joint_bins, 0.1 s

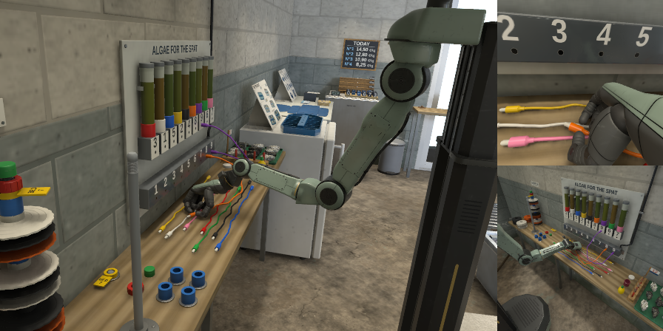R joints 18 17 80 24 -56 10, 724 -79 752, 22 47 -86, 92 -40 1, 7, tips 23 36 128, 24 73 131, 8 52 89, -13 48 79. Torso joints 593. Camera 252 1183 1400, 20 -93 -31, -97 -23 5

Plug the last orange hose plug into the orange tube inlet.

128 128 129 128 128 128 15 128 128 128 128 127 128 128 128 128 128 128 128 128
